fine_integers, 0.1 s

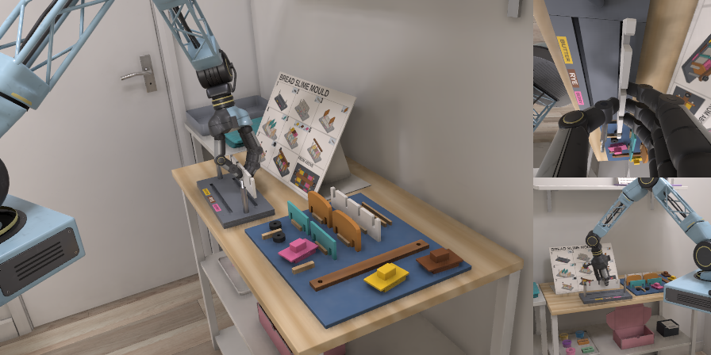R 724 -29 89, -9 -26 -96, 84 -54 7, 2, tips 0 -15 175, 30 11 178, 0 10 178, -30 10 178. Camera -215 -858 633, 71 57 -42, 58 -81 -11
72442,-2906,8928,25800,13995,-2988,184,0,-1466,17479,3034,1058,17797,0,1048,17767,-3034,1035,17765

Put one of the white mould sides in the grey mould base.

72252,-3042,7566,25675,14097,-3221,0,0,957,16308,3034,-325,17213,0,-246,17188,-3034,-268,17183
